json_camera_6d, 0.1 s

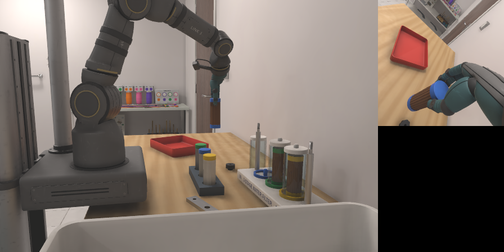R 93 -84 1077, 1 99 16, 7 -16 98, 28, tips 13 19 104, 20 59 106, 5 59 105. Base. Camera 328, 0 -99 -16
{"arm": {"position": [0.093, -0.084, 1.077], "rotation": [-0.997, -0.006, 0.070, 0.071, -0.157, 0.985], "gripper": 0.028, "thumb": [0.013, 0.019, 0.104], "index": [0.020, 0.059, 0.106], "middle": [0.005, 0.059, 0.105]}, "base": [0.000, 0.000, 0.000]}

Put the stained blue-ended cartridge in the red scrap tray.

{"arm": {"position": [0.056, -0.071, 1.132], "rotation": [-0.995, 0.021, -0.093, -0.095, -0.156, 0.983], "gripper": 0.013, "thumb": [0.016, 0.051, 0.092], "index": [0.018, 0.041, 0.100], "middle": [0.004, 0.043, 0.099]}, "base": [0.000, 0.000, 0.000]}
